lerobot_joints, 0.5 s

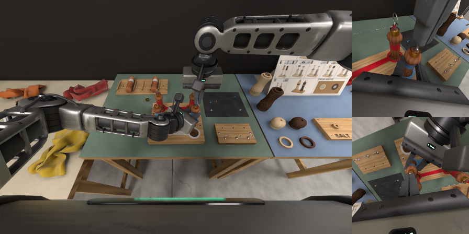R joints 96 28 -97 104 94 -87 -101, 411 -80 168, 0 -4 -100, 6 100 -4, 1. L joints 62 26 -102 115 -5 -51 79, 413 -79 89, 63 -62 -47, -70 -71 0, 27. Torso joints 474. Base. Head 0 55. Camera 112 0 486, 58 0 -82, 0 -100 0
{"right_j1.pos": 95.6, "right_j2.pos": 28.2, "right_j3.pos": -96.8, "right_j4.pos": 104.0, "right_j5.pos": 93.5, "right_j6.pos": -86.8, "right_j7.pos": -101.3, "right_grip.pos": 1, "left_j1.pos": 61.7, "left_j2.pos": 25.6, "left_j3.pos": -101.6, "left_j4.pos": 115.4, "left_j5.pos": -5.0, "left_j6.pos": -51.3, "left_j7.pos": 78.6, "left_grip.pos": 24, "t1.pos": 474.0, "forward.pos": 0.0, "left.pos": 0.0, "turn_left.pos": 0.0, "pan.pos": 0.0, "tilt.pos": 54.9}

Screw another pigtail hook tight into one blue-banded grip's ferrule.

{"right_j1.pos": 96.3, "right_j2.pos": 28.4, "right_j3.pos": -98.6, "right_j4.pos": 102.8, "right_j5.pos": 96.2, "right_j6.pos": -84.4, "right_j7.pos": -34.2, "right_grip.pos": 0, "left_j1.pos": 61.7, "left_j2.pos": 25.3, "left_j3.pos": -101.6, "left_j4.pos": 115.3, "left_j5.pos": -5.0, "left_j6.pos": -51.2, "left_j7.pos": 78.5, "left_grip.pos": 0, "t1.pos": 474.2, "forward.pos": 0.1, "left.pos": 0.0, "turn_left.pos": 0.0, "pan.pos": 0.0, "tilt.pos": 54.9}
